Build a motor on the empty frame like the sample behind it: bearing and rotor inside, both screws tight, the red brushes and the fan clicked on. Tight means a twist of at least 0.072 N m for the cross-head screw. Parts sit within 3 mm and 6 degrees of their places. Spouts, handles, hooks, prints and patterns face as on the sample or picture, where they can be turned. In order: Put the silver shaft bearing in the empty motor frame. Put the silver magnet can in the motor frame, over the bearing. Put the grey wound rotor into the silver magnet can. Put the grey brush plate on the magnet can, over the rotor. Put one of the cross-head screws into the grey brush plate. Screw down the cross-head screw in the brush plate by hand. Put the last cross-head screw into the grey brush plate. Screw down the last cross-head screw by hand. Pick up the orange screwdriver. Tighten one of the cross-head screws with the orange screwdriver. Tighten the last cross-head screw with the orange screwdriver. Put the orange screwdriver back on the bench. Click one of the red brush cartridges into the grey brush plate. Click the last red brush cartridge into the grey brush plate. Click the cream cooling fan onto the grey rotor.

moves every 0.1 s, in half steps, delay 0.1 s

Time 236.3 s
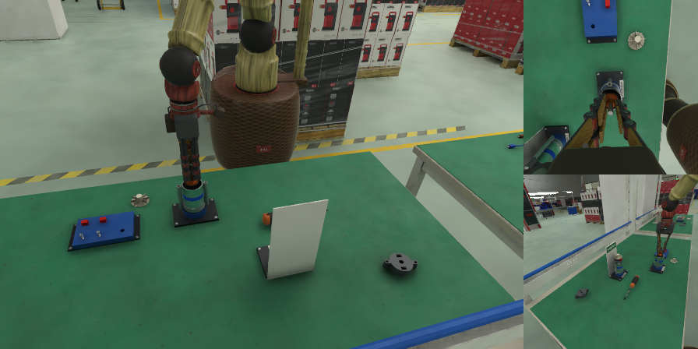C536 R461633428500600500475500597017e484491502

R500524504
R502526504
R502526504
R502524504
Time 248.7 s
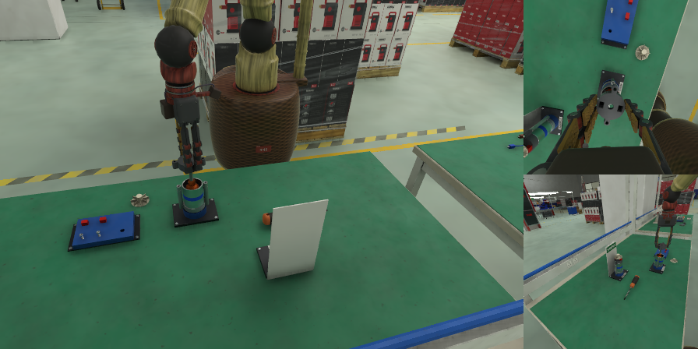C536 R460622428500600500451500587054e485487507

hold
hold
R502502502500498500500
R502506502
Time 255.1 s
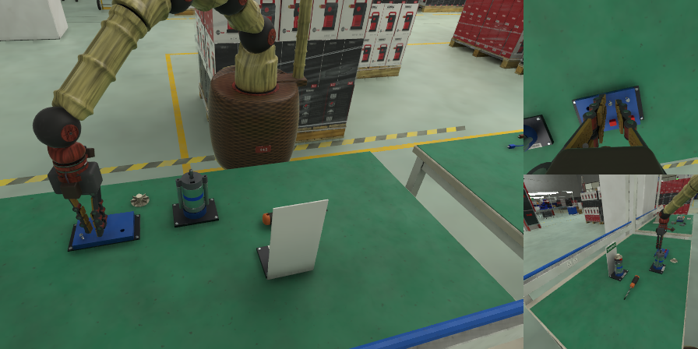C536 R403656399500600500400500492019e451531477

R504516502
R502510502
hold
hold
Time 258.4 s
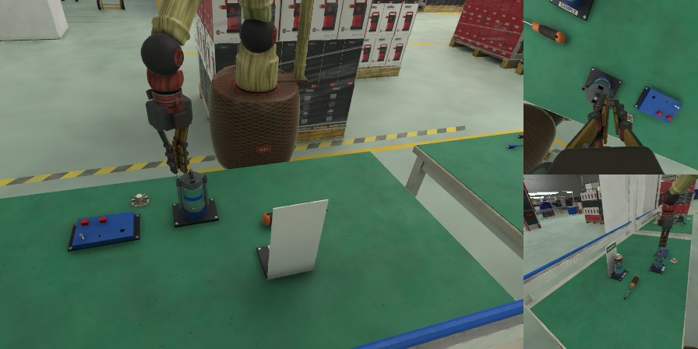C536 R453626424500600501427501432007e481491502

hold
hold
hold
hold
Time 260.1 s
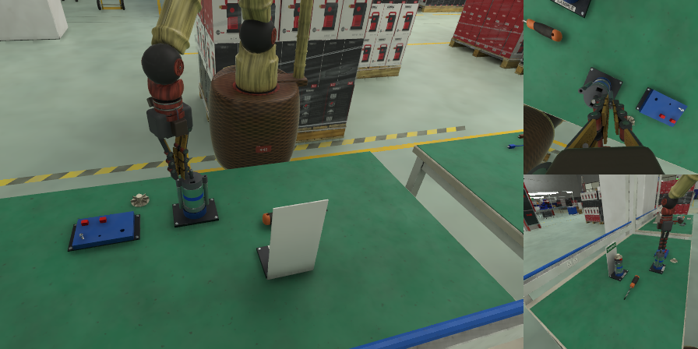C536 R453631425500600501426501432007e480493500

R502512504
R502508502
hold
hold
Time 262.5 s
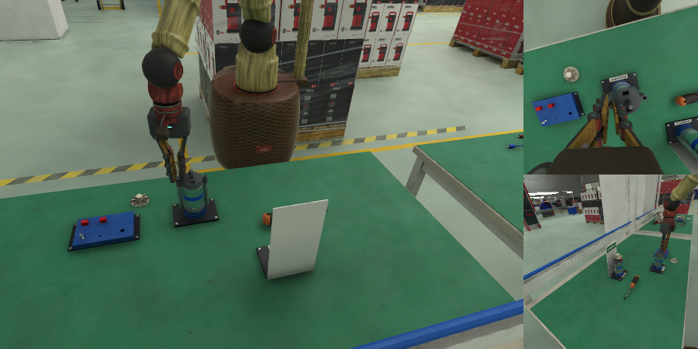C536 R452633427500600501600500495013e479493501

hold
hold
hold
hold
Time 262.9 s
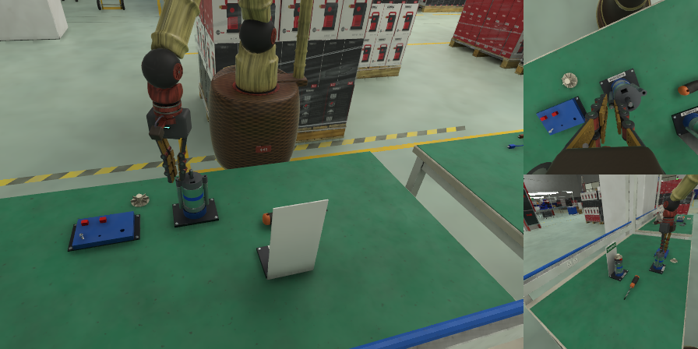C536 R452633427500600501600500492013e480493501

hold
R500494502500450500500
R498494502500402500500
R496494500500374500500
R496496500500372500500
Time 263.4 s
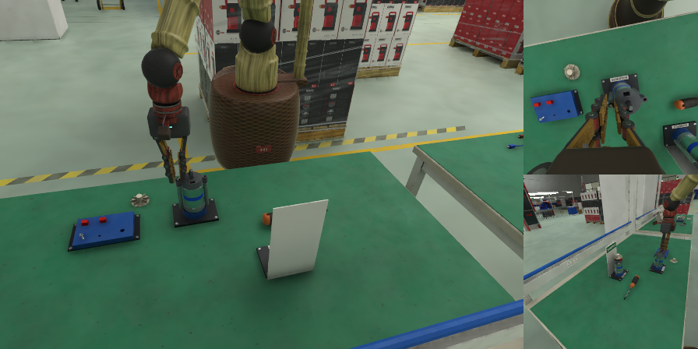C536 R451633427500600501594500533013e479493500

R496496498500372500500
R498498498500372500500
R498496496500372500500
R500496496500372500500
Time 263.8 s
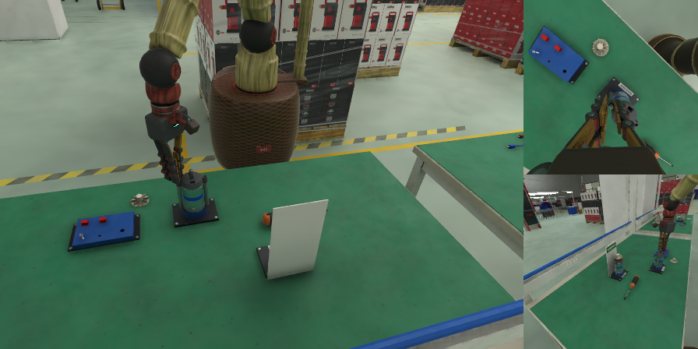C536 R450633426500600501544499590013e479494500

R500496496500372500500
R502498496500372500500
R504496496500372500500
R506496496500372500500
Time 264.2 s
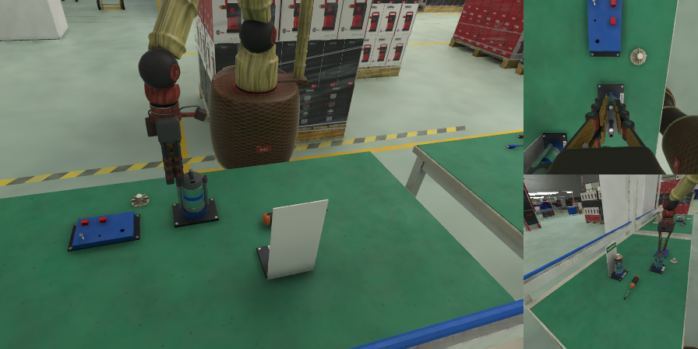C536 R450633425500600501449499586013e479494499

R508496499500372500500
R508496501500374500500
R508496501500374500500
R508496503500372500486
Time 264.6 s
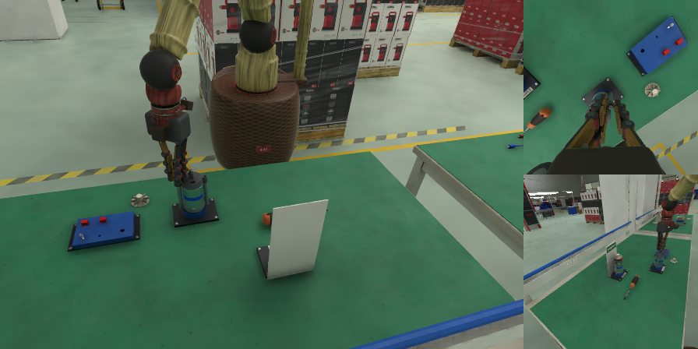C536 R452633424500600500401500516013e480494499

R508498505500372500500
R508498505500380500500
R506496504500420500500
R504496502500474500500
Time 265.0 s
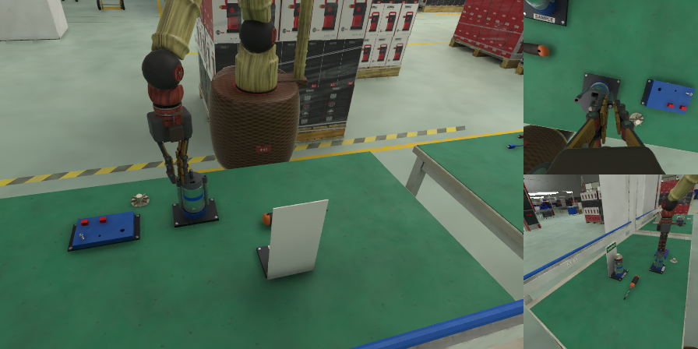C536 R453633424500600501422501437008e480494499

R500496500500544500500
R496496500500596500500
R496496500500622500500
R494496502498626502500
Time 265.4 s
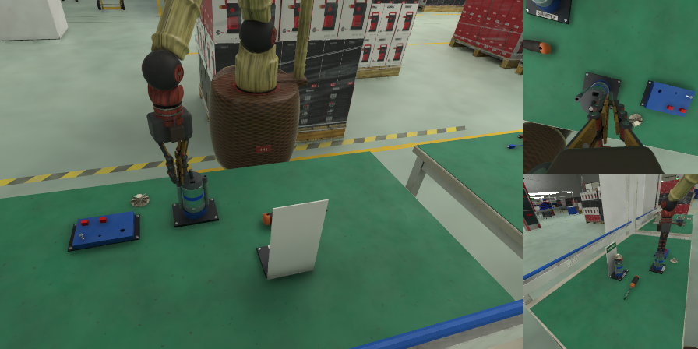C536 R452633424501600501405501468007e480494499

R494496502500628502500
R496496504500628500500
R496496506500628500500
R496496506498628502500
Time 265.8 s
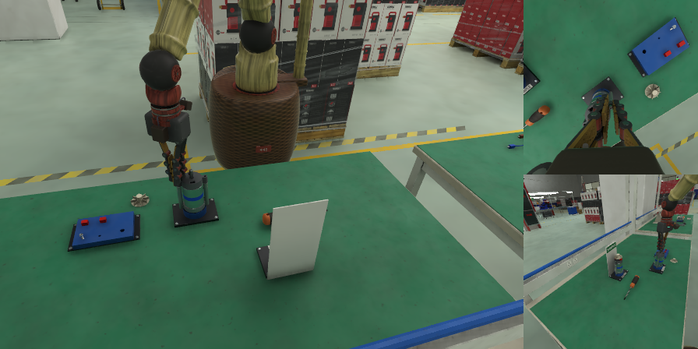C536 R451633424500600501410500543007e479494499

R497496508500628502500
R499496508500628500500
R501496508500628500500
R501496508500628500500
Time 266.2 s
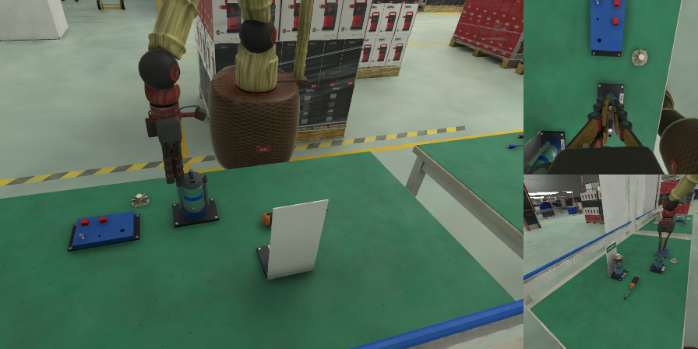C536 R450633425500600501487499599007e479494500

R503496508500628500500
R505496508500628500500
R506496506500628502500
R508496507500628500510
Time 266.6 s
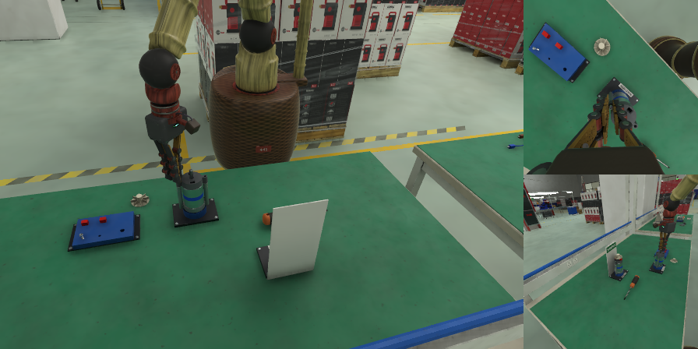C536 R451633427500600501568499573007e479493500

R508496505498628500506
R508496503498620500500
R506496502500578500500
R504496502500532500500
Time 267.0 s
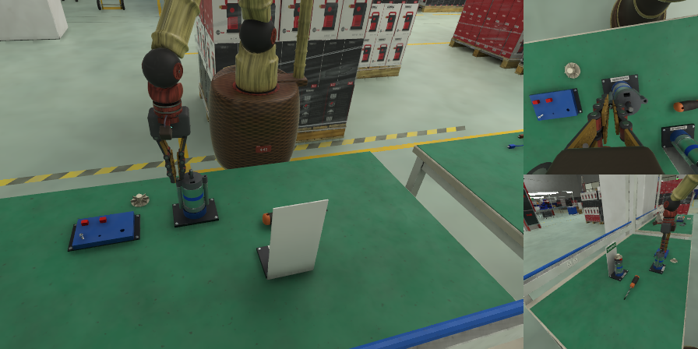C536 R452633427500600500600500498012e480493501

R502498502500506500500
hold
hold
hold
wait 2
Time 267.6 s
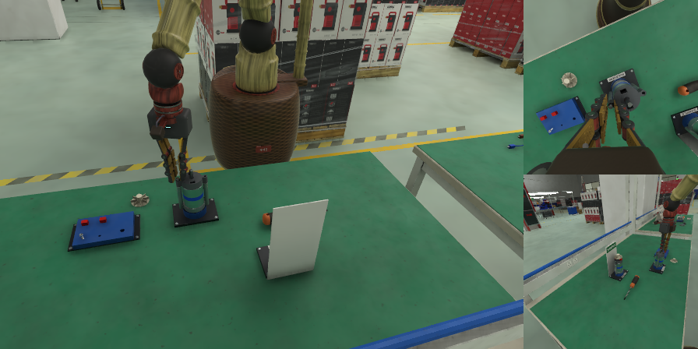C536 R452633427500600500600500492013e480493501

R498494502500450500500
R496494502500402500500
R494494502500374500500
R496496500500374500500
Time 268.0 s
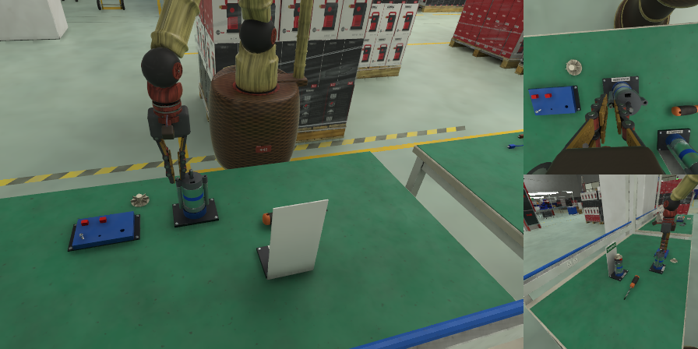C536 R451633427500600501590500543013e479493501

R496496498500372500500
R498496498500372500500
R498496498500372500500
R500496496500372500500
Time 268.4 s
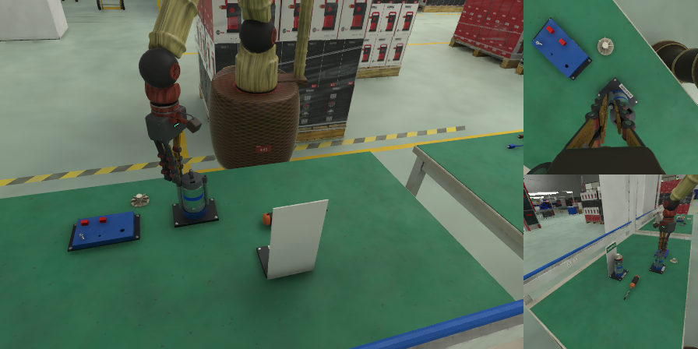C536 R450633426500600501524499597013e479494500

R502496496500372500500
R504498494500372500500
R504498496500372500500
R504496496500372500500
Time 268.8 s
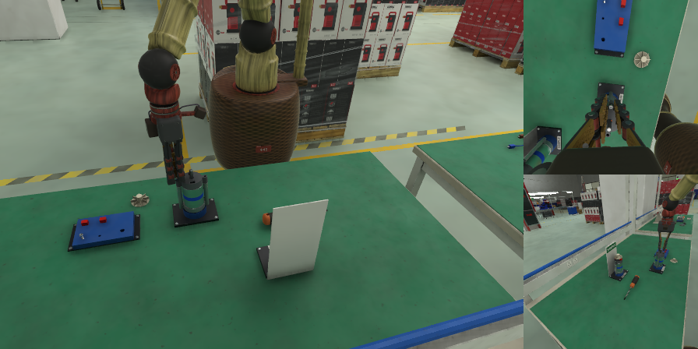C536 R451633425500600501440499580013e479494499

R506496498500372500500
R508496499500372500500
R510496501500372500500
R508496503500372500486
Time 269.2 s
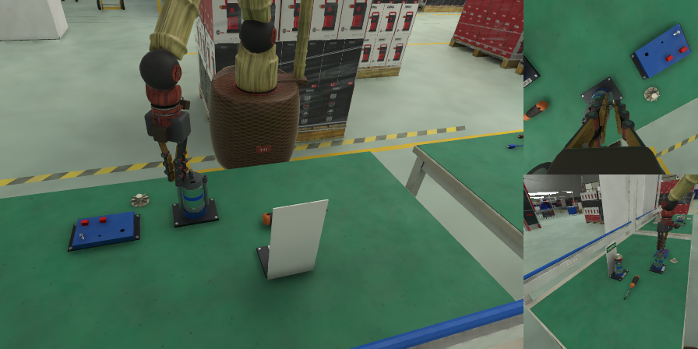C536 R452633424500600501400500504013e480494499

R508496505500372500500
R508498507500380500500
R506496504498422500500
R504496502500476500500
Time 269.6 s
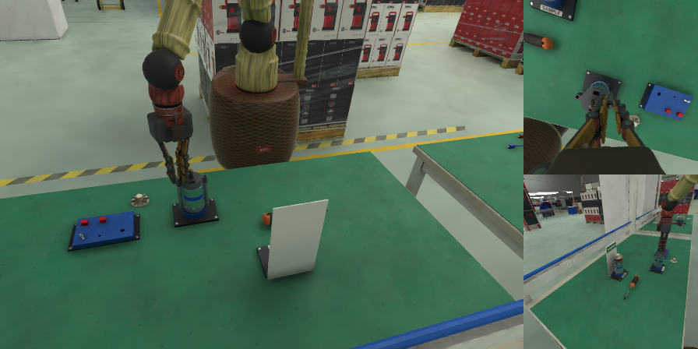C536 R453633424500600500425500434008e480494499

R500496500500544500500
R496496500500594500500
R494496500498622500500
R494496502498628500500
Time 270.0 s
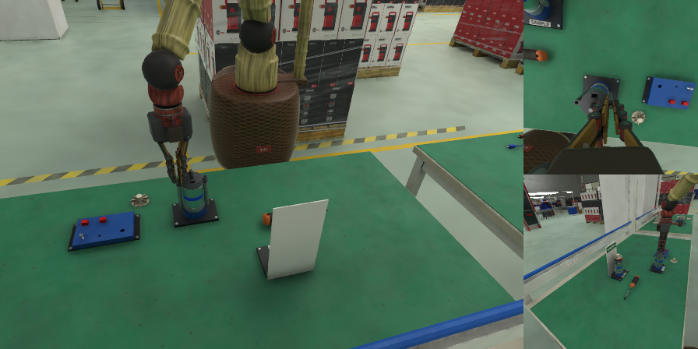C536 R452633424500600501402500479007e480494499

R494496502500628500500
R496496504500628500500
R496496506500628500500
R498496506498628502500
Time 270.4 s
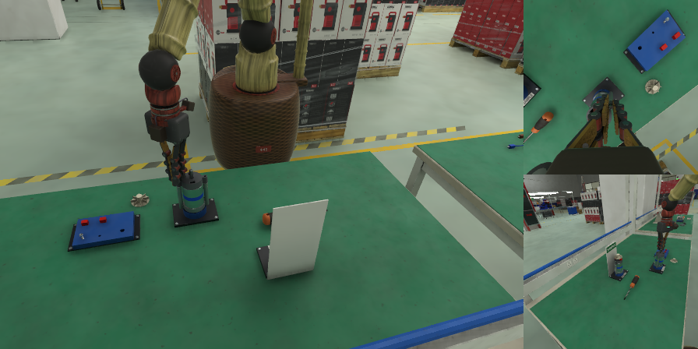C536 R451633424501600501422500562007e479494499

R497496508500628502500
R499496508500628500500
R501496508500628500500
R501496508500628500500
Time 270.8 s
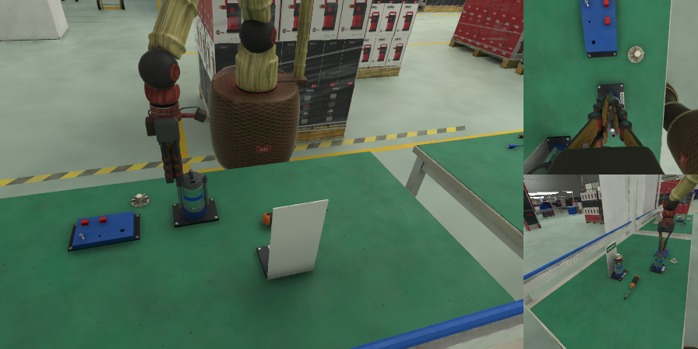C536 R450633425500600501487499599007e479494499

R503496508500626500500
R505496508498628500500
R506496506498628500500
R508496507500628500510
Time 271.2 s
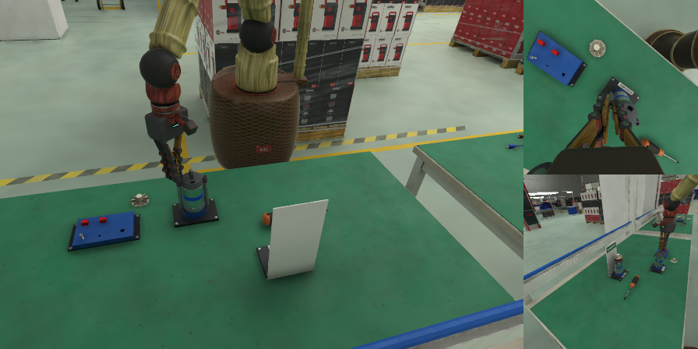C536 R451633427500600500576500565007e479493501

R508496505500628500506
R508496503500620500500
R506496502500578500500
R504498502500534500500
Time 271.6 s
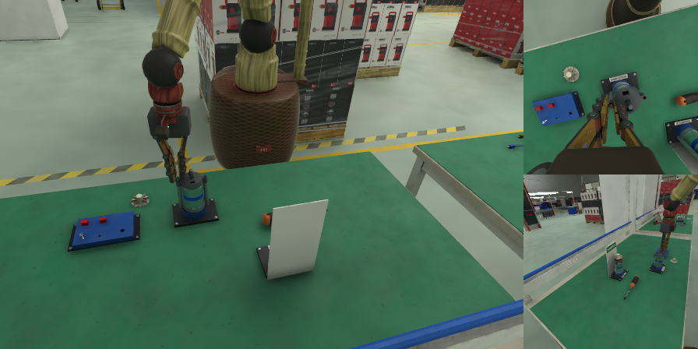C536 R452633427500600501600500495015e480493501

hold
hold
hold
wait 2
R498496502500450500500
